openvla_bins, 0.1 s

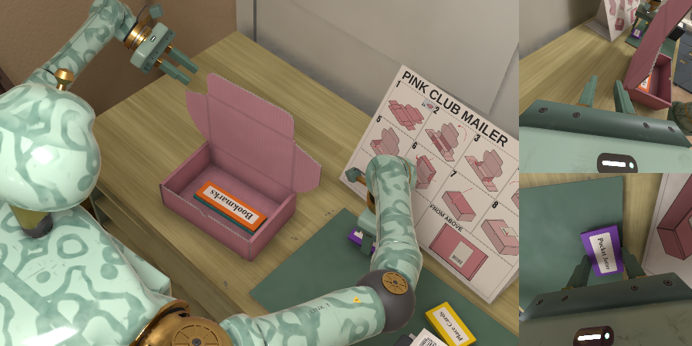R 240 136 1287, 0 62 78, 61 -62 50, 54. L -159 -224 1388, 80 57 19, -37 72 -59, 30. Base. Camera 1118, 0 -63 -78

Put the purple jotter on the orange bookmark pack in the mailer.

127 116 114 128 128 128 121 128 128 128 128 128 128 71 128 128 128
